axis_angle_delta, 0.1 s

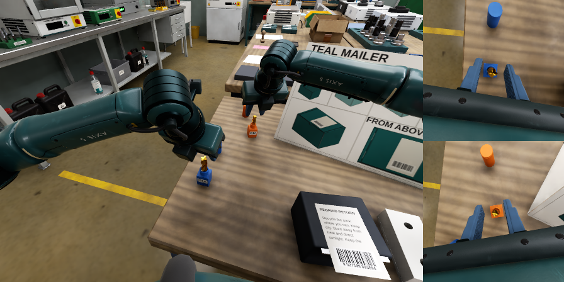R 602 -218 92, 46 -4 -89, -6 -100 1, 34. L 432 -39 99, 40 -26 -88, -54 -84 0, 38. Base. Camera 113 -12 406, 75 -11 -65, -14 -99 0

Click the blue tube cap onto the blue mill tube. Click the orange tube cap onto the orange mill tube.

right position: 3.3 -0.2 1.9; rotation: -0.14 0.02 -0.99 3.5; gripper: 4.1
left position: 3.1 -1.3 1.9; rotation: 0.03 0.24 -0.97 2.1; gripper: 4.5
base: 0.0 0.0 0.0
